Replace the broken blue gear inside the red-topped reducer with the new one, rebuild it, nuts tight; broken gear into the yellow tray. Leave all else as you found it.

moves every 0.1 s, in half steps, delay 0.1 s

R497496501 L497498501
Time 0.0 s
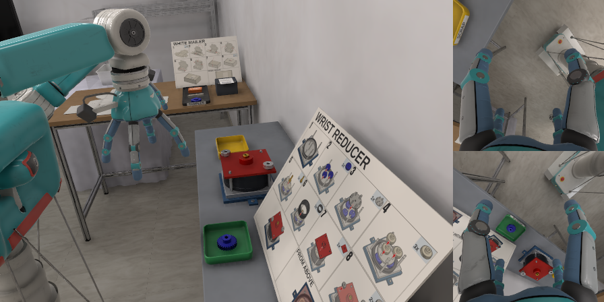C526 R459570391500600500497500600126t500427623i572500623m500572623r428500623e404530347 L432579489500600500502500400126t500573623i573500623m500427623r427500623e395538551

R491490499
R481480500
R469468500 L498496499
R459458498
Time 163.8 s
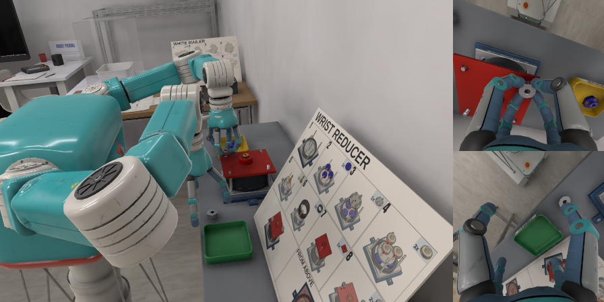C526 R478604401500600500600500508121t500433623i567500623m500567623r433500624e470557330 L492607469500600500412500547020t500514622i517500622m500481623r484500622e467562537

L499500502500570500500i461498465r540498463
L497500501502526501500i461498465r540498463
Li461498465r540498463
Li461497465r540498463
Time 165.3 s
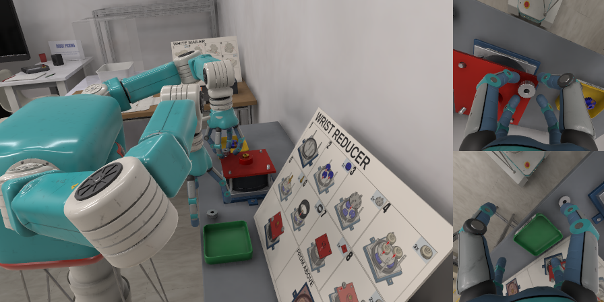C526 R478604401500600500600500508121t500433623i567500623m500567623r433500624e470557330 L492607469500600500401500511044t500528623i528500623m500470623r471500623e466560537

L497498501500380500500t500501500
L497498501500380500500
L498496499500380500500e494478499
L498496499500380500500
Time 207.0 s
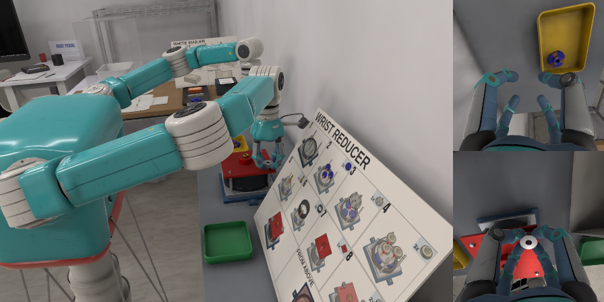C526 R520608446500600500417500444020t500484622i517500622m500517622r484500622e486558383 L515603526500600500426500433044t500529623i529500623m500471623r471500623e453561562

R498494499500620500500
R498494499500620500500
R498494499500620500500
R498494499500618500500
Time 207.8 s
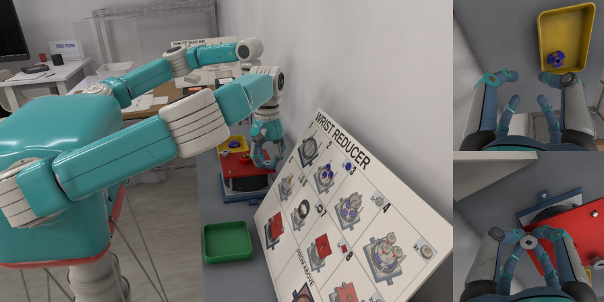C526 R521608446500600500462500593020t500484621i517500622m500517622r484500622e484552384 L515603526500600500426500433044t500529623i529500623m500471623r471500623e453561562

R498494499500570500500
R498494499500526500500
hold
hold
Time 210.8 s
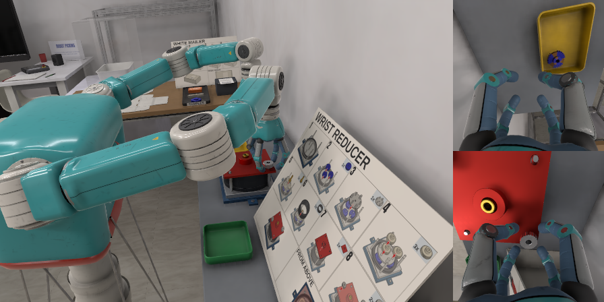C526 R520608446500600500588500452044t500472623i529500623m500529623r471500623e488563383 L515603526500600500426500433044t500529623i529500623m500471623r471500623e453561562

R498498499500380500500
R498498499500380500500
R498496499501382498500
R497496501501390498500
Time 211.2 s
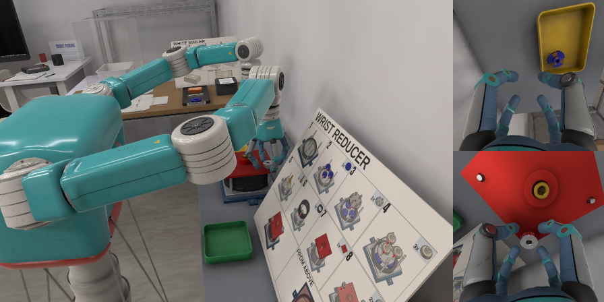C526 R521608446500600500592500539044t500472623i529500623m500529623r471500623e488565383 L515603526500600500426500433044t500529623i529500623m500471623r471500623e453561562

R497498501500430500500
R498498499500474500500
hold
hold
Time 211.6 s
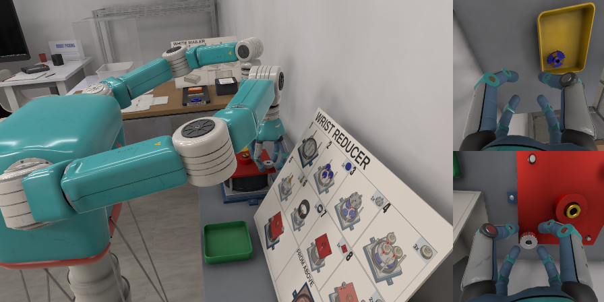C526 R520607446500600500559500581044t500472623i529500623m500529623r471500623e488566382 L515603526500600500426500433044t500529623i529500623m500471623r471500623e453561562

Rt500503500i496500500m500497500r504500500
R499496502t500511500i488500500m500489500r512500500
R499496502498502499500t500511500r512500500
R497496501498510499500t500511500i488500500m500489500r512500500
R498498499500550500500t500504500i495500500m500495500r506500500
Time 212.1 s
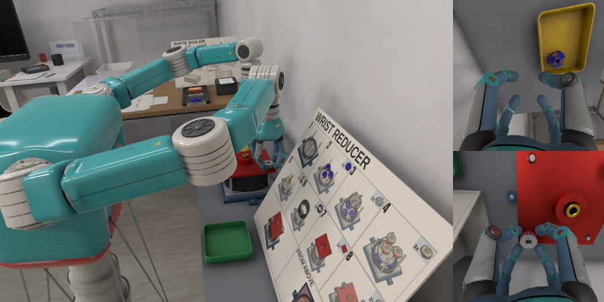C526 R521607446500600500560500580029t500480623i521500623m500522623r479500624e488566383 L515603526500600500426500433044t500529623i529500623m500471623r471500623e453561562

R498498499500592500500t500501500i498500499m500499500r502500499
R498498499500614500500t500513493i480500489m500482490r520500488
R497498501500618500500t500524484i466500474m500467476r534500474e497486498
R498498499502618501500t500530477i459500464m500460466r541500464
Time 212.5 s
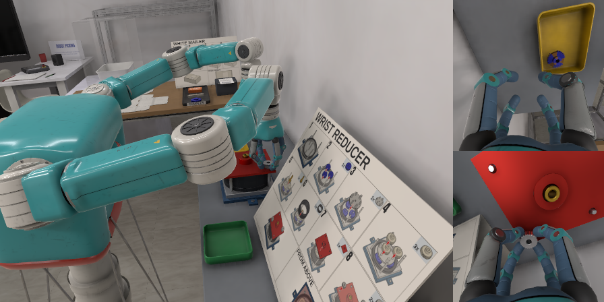C526 R520608446500600500597500524022t500483623i518500623m500518623r483500623e488564383 L515603526500600500426500433044t500529623i529500623m500471623r471500623e453561562

R498496499500620500500t500530476i459500462m500460464r541500462
R498494499500620500500t500530477i459500462r541500462
R498494499500620500500
R498494499500620500500
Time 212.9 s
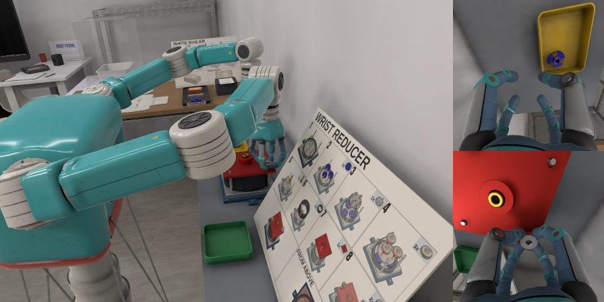C526 R520608446500600500586500449020t500484622i517500622m500517622r484500622e487563383 L515603526500600500426500433044t500529623i529500623m500471623r471500623e453561562

R498494499500620500500
R498494499500620500500
R498494499500620500500
R498494499500620500500
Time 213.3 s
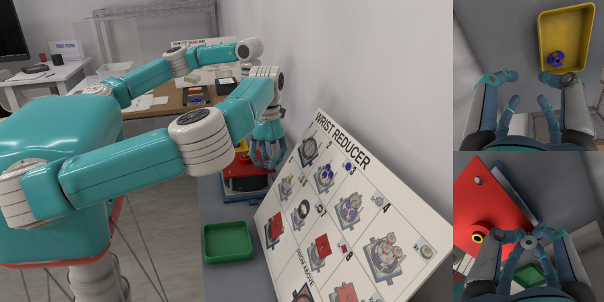C526 R520608446500600500514500401020t500484622i517500622m500517622r484500622e487561383 L515603526500600500426500433044t500529623i529500623m500471623r471500623e453561562

R497494498500620500500
R497494498500620500500
R497494498500618500500
R497494498500618500500
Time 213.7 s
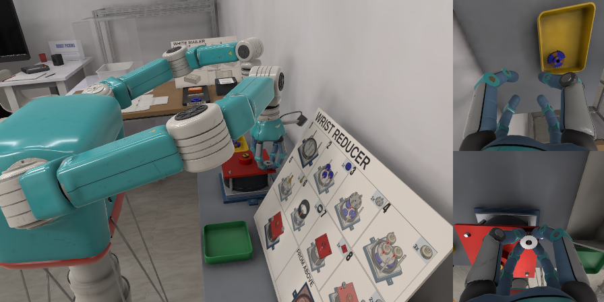C526 R521608446500600500432500427020t500484622i517500622m500517622r484500622e487559383 L515603526500600500426500433044t500529623i529500623m500471623r471500623e453561562

R497494498500620500500
R497494498500620500500
R496494500500620500500
R496494500499620502500
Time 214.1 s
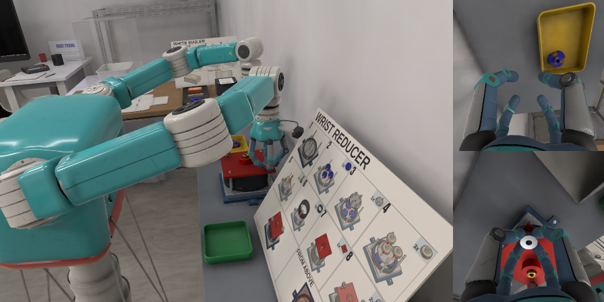C526 R521608446500600500400500507020t500484622i517500622m500517622r484500622e486557383 L515603526500600500426500433044t500529623i529500623m500471623r471500623e453561562

R496494500499620502500
R496494500500620500500e493480503
R496494500500618500500
R496494500500618500500
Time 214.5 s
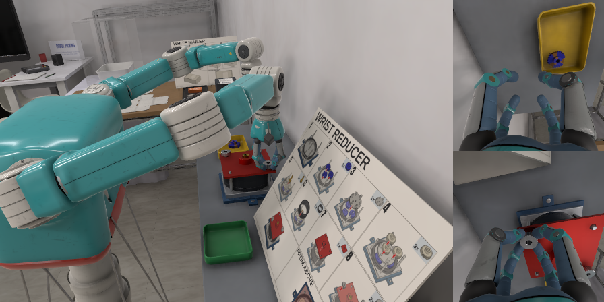C526 R521608446500600500443500582020t500484622i517500622m500517622r484500622e485554384 L515603526500600500426500433044t500529623i529500623m500471623r471500623e453561562

R496494500500612500500
R497494501500570500500
R497494501500526500500
hold
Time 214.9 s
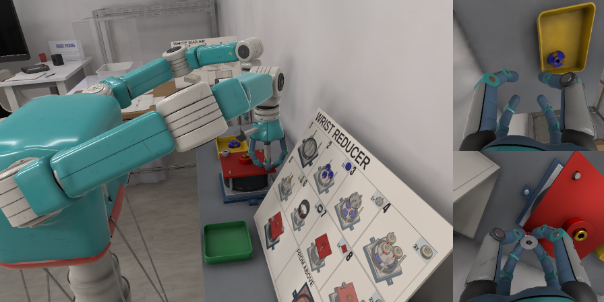C526 R520608446500600500513500599020t500484622i517500622m500517622r484500622e484551384 L515603526500600500426500433044t500529623i529500623m500471623r471500623e453561562

hold
Rt500524484i466500474m500467475r534500474
Rt500509496i486500494m500487494r514500494
R497494501501498498500t500499500i501500500m500501500r499500500
R497494501500490500500t500498500i502500500m500502500r498500500
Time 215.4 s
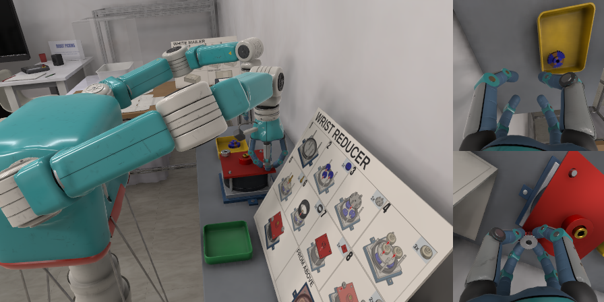C526 R520608446500600500515500599021t500483623i517500623m500518622r483500623e484551384 L515603526500600500426500433044t500529623i529500623m500471623r471500623e453561562

R497496501500450500500t500497499i503500499m500503499r498500499
R497498501500408500500t500497499i503500499m500503499r497500499
R498498499500386500500t500491500i509500500m500509501r490500500
R498498499500382500500t500491501m500508501r489500500
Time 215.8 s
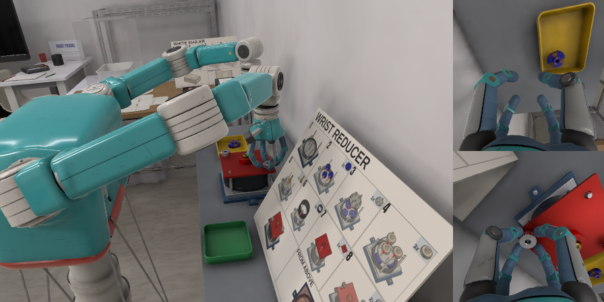C526 R520608446500600500469500595029t500479622i521500622m500521622r479500623e484552384 L515603526500600500426500433044t500529623i529500623m500471623r471500623e453561562

R498498499500382500500t500494501r493500500
R498498499500380500500
R498496499501380498500
R497498501501380498500
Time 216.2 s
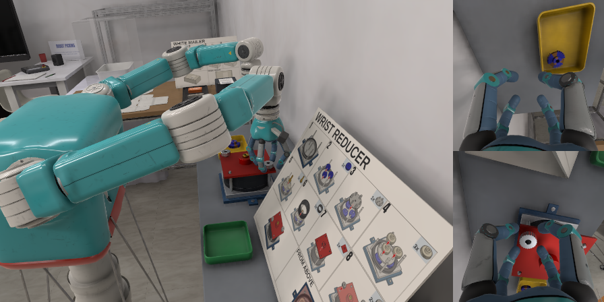C526 R520608446500600500407500535043t500472623i528500623m500528623r471500623e486555383 L515603526500600500426500433044t500529623i529500623m500471623r471500623e453561562

R498496499498380499500
R497498501498382499500
R497498501500382500500
R497496501500380500500
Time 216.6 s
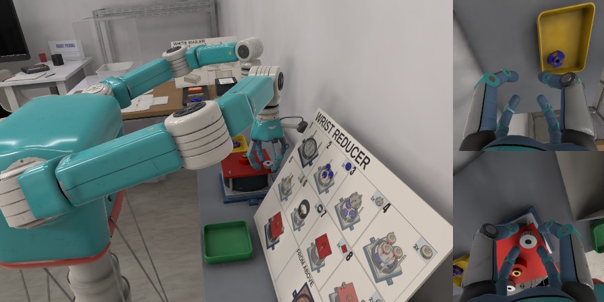C526 R520608446500600500413500450043t500472623i528500623m500528623r471500623e486558383 L515603526500600500426500433044t500529623i529500623m500471623r471500623e453561562

R498496499500380500500
R498498499500380500500
R498498499500382500500
R497496501500382500500
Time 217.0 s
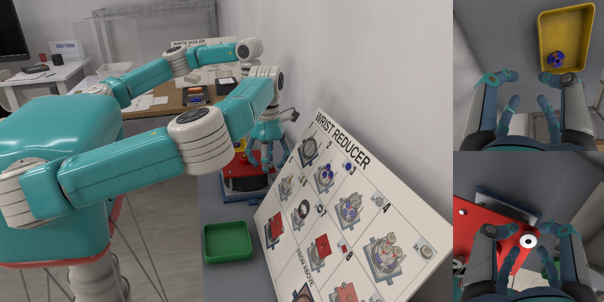C526 R520608446500600499485499401043t500472623i528500623m500528623r471500623e487561383 L515603526500600500426500433044t500529623i529500623m500471623r471500623e453561562

R497498501500380500500
R498498499503380499500
R498498499502380501500
R498496499500382500500
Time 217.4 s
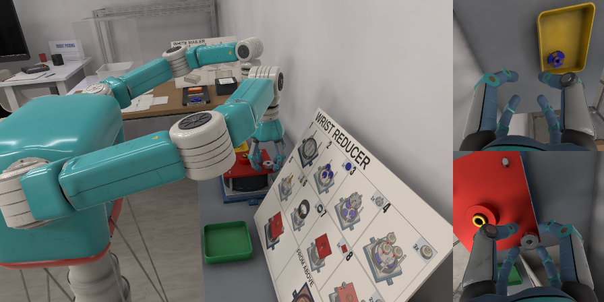C526 R520608446500600500568500426043t500472623i528500623m500528623r471500623e487563382 L515603526500600500426500433044t500529623i529500623m500471623r471500623e453561562

R497496501501382498500
R498496499501380498500
R498496499500380500500
R497498501498380499500
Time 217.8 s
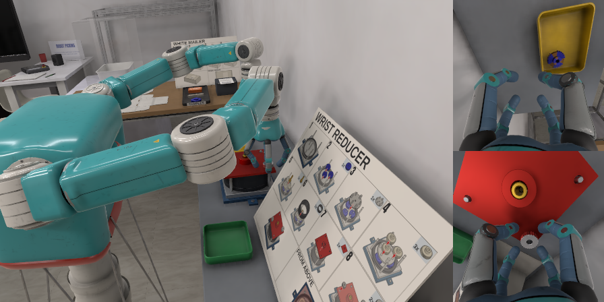C526 R520608446500600500598500517043t500472623i528500623m500528623r471500623e488565382 L515603526500600500426500433044t500529623i529500623m500471623r471500623e453561562

R499498502500380500500
R498496499500390500500
R498496499500432500500
R497498501500474500500
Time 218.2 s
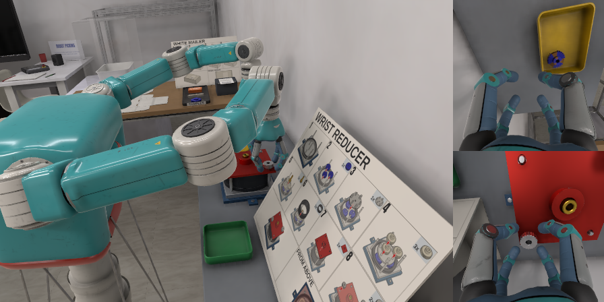C526 R520608446500600500563500577043t500472623i528500623m500528623r471500623e488566383 L515603526500600500426500433044t500529623i529500623m500471623r471500623e453561562

hold
hold
R500496500t500504500i496500500m500497500r503500500
R501496498t500512500i488500500m500489500r511500500
R501496498501502498500t500512500m500489500
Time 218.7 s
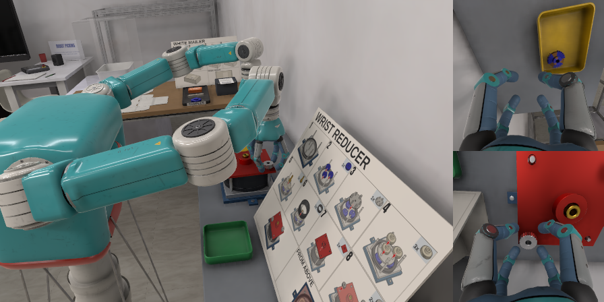C526 R520608446500600500559500580042t500472623i528500623m500528623r471500623e488566383 L515603526500600500426500433044t500529623i529500623m500471623r471500623e453561562

R498498499501510498500t500511500i489500500m500488500r512500500
R497498501500550500500t500503500i495500500m500495500r505500500
R498498499500592500500t500500499i500500499m500500499r505500500
R498498499500614500500t500514493i481500490m500481490r517500491
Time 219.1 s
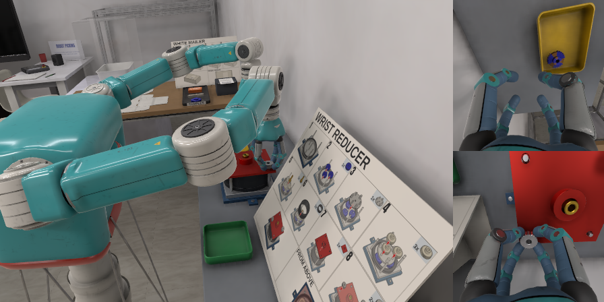C526 R521607446500600500578500563024t500482624i519500624m500519624r481500624e488565383 L515603526500600500426500433044t500529623i529500623m500471623r471500623e453561562

R498498499500618500500t500525484i467500477m500467477r531500478
R500498500500620500500t500529480i461500470m500462471r536500471e497488498
R500496500500620500500t500528481i463500471r534500473
R500496500500620500500t500526483i465500474m500466475r532500476
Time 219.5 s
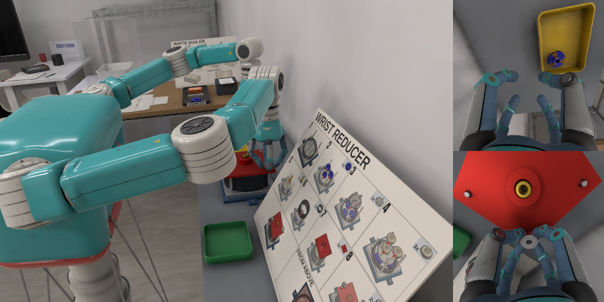C526 R520608446500600500598500480020t500484623i517500623m500517622r484500622e488563383 L515603526500600500426500433044t500529623i529500623m500471623r471500623e453561562

R498496499500620500500t500525484i466500475m500466476
R498496499500620500500t500526483i465500474m500466475r533500475
R498496499500620500500t500529480i462500469m500462470r536500471
R499496497500620500500t500528481i463500470m500463471r535500472
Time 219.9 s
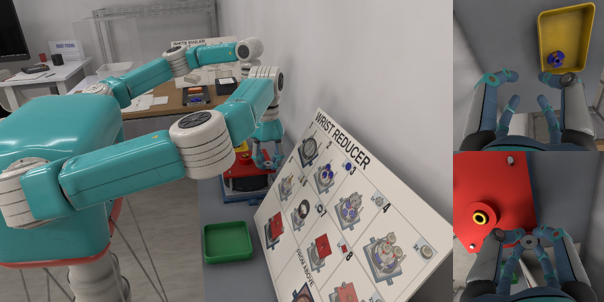C526 R520608446500600500555500417020t500484623i517500623m500517623r484500622e487562383 L515603526500600500426500433044t500529623i529500623m500471623r471500623e453561562

R499496497500620500500t500526483i465500474m500466475r533500475
R499496497500620500500t500529480i462500469m500463470r536500471
R498496499500618500500t500531476i459500464m500460465r538500465
R498496499500618500500t500532475i458500462m500459463r540500463
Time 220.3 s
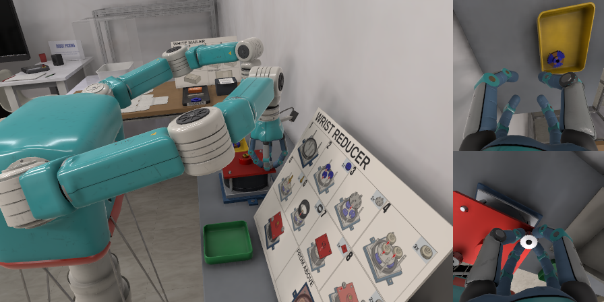C526 R520608446500600500470500405020t500484623i517500623m500517622r484500622e487561383 L515603526500600500426500433044t500529623i529500623m500471623r471500623e453561562

R497496498500620500500
R497496498500620500500t500529479i461500467m500461468r537500468
R497496498500620500500t500532475i459500462m500459463r540500463e494482501
R497496498500620500500
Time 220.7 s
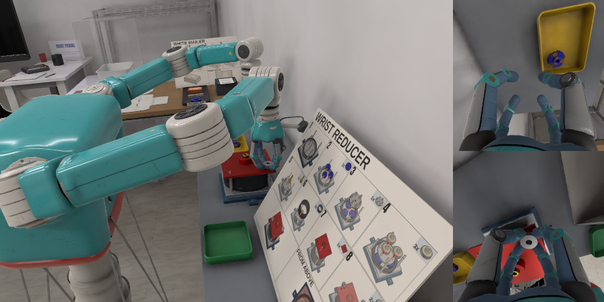C526 R521608446500600500407500464020t500484623i517500623m500517622r484500622e487559383 L515603526500600500426500433044t500529623i529500623m500471623r471500623e453561562

R497496498499620502500
R497496498501620503500
R497496498500618500500
R496496500500618500500
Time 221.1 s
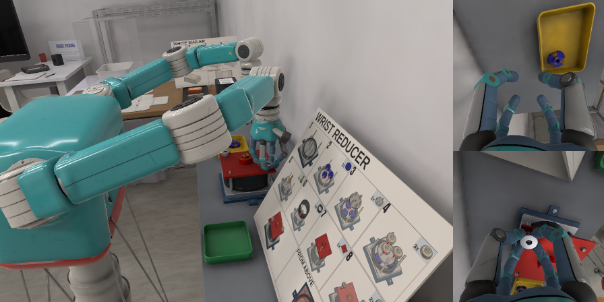C526 R521608446500600500413500550020t500484623i517500623m500517622r484500622e485555383 L515603526500600500426500433044t500529623i529500623m500471623r471500623e453562562

R496494500500620500500
R496494500500620500500
R496496500500610500500
R496494500500570500500t500529479i461500467m501461468r537500468
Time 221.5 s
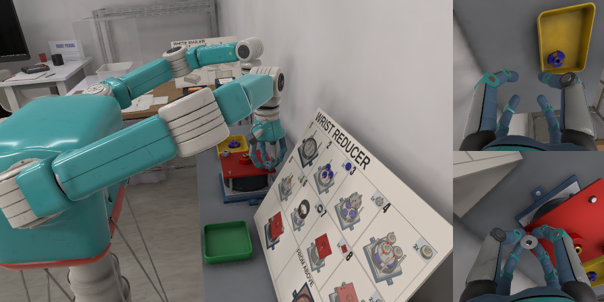C526 R521608446500600500484500599020t500484623i517500623m500517622r484500622e484552384 L515603526500600500426500433044t500529623i529500623m500471623r471500623e453562562

R497494501500526500500t500532476i459500462m501459463r540500463
Rm501459462
Rt500530478i460500466m501460466r538500467
Rt500525484i466500475m501466475r532500475
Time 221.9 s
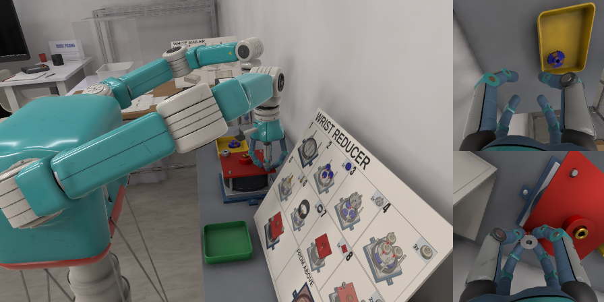C526 R520608446500600500516500599020t500484623i517500623m500517622r484500622e484551384 L515603526500600500426500433044t500529623i529500623m500471623r471500623e453562562

Rt500524485i467500477m501467477r531500477
Rm501467477
R496492500m501467477
hold
Rt500526483i465500474m501465474r533500474
Rt500528480i462500469m501462469r536500469
Rt500531477i460500464m501460465r539500465
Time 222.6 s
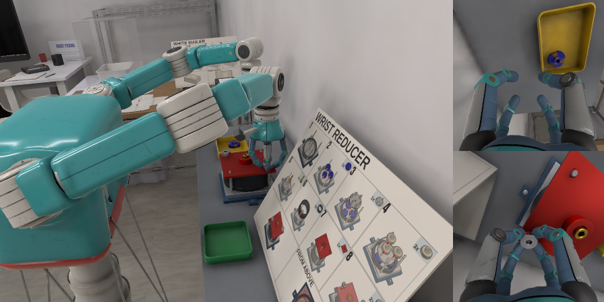C526 R520608446500600500515500599020t500484623i517500623m500517623r484500622e484551384 L515603526500600500426500433044t500529623i529500623m500471623r471500623e453562562

Rt500532475i458500461m501459462r540500462
Rt500523486i469500478m501469478r530500478
Rt500506498i491500497m500491497r508500497
Rt500499500i501500500m500501500r499500500
Rt500498500i502500500m500502500r498500500
R497494501500484500500t500497499i503500499m500503499r498500499
R497496501500440500500t500495499i505500499m500504499r496500499
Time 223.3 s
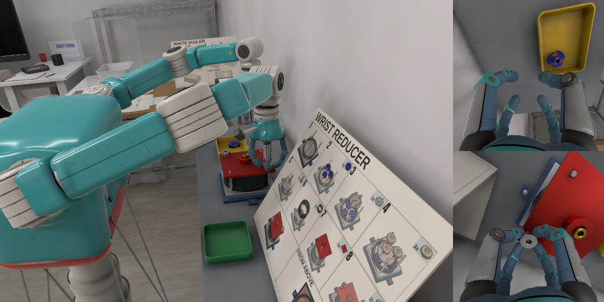C526 R520608446500600500515500599025t500482624i519500623m500520623r481500623e484551384 L515603526500600500426500433044t500529623i529500623m500471623r471500623e453562562

R497498501500402500500t500489500i509500500m500509500r490500500
R498498499500386500500t500492500m500508500r490500500
R498498499501382498500r494500500
R498498499501382498500i503500500m500502500r498500500
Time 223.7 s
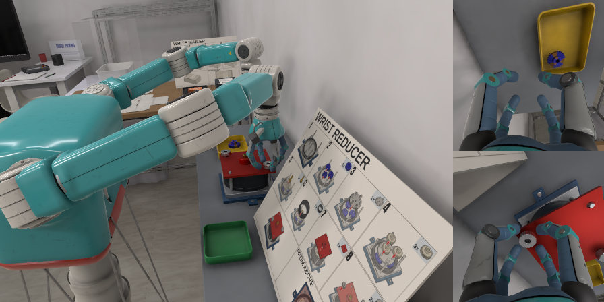C526 R520607446500600500445500584042t500472623i527500623m500527623r472500623e485554383 L515603526500600500426500433044t500529623i529500623m500471623r471500623e453562562

R498498499500382500500
R498498499498382499500
R497498501500382500500
R497496501500382500500
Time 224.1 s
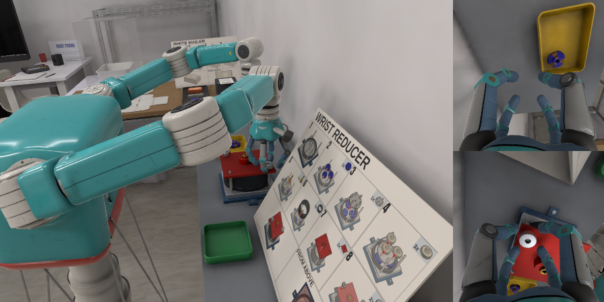C526 R520608446500600500401500511043t500472623i529500623m500529623r471500623e486557383 L515603526500600500426500433044t500529623i529500623m500471623r471500623e453562562

R498496499501382498500
R498496499501380498500
R498498499500380500500
R497498501500382500500
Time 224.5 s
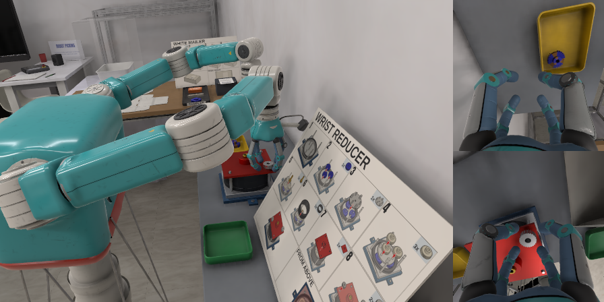C526 R520607446500600500422500438043t500472623i529500623m500529623r471500623e487559382 L515603526500600500426500433044t500529623i529500623m500471623r471500623e453562562

R497498501501382498500
R497496501501382498500
R498496499500382500500
R499498502500382500500
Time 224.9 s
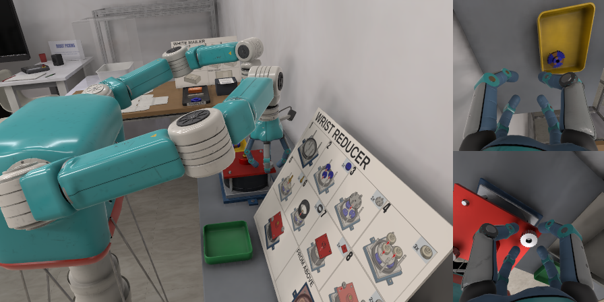C526 R520608446500600500498500400044t500472623i529500623m500529623r471500623e487562382 L515603526500600500426500433044t500529623i529500623m500471623r471500623e453562562

R498498499501382498500
R498496499501380498500
R498496499498380499500
R497498501498382499500
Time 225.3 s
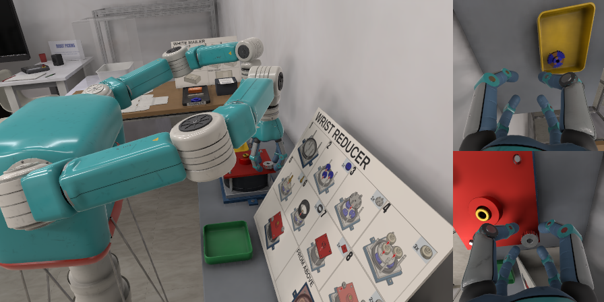C526 R520607446500600500576500436044t500472623i529500623m500529623r471500623e488564382 L515603526500600500426500433044t500529623i529500623m500471623r471500623e453562562

R497498501500396500500
R498496499500440500500
hold
hold
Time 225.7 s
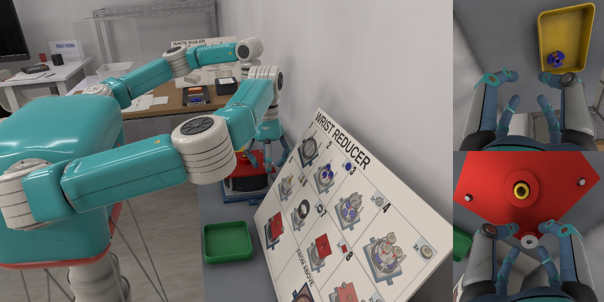C526 R520608446500600500600500500044t500472623i529500623m500529623r471500623e488565383 L515603526500600500426500433044t500529623i529500623m500471623r471500623e453562562

hold
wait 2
R498500499
hold
hold
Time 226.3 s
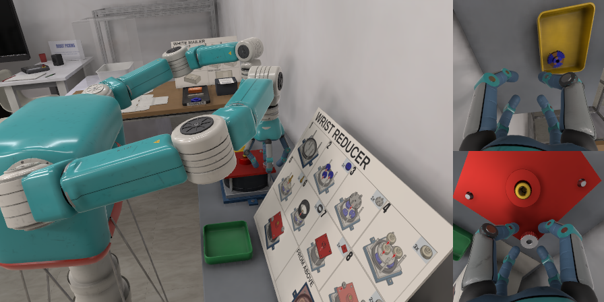C526 R520608446500600500600500501044t500472623i529500623m500529623r471500623e488565383 L515603526500600500426500433044t500529623i529500623m500471623r471500623e453562562

hold
R500498500t500505500i494500500m500495500r505500500
R502498501t500511500i488500500m500489500r511500500
Rt500511500m500489500r511500500
R498496499502508501500t500510500i489500500m500489500r512500500
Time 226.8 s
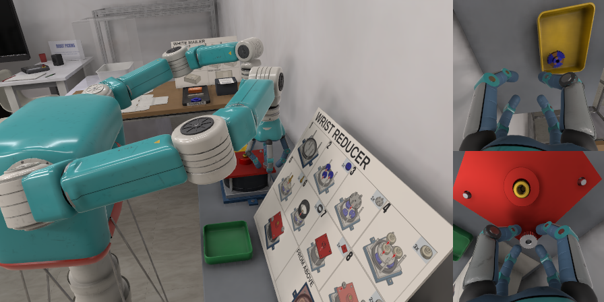C526 R521608446500600500600500500031t500479623i522500623m500523623r477500623e488565383 L515603526500600500426500433044t500529623i529500623m500471623r471500623e453562562

R498496499502550501500t500507497i488500495m500489495r511500495e498488496
R498498499500592500500t500519489i473500482m500474483r526500483
R498498499500612500500t500529478i461500465m500462467r538500467
R498496499500618500500t500530476i461500463m500461465r538500465
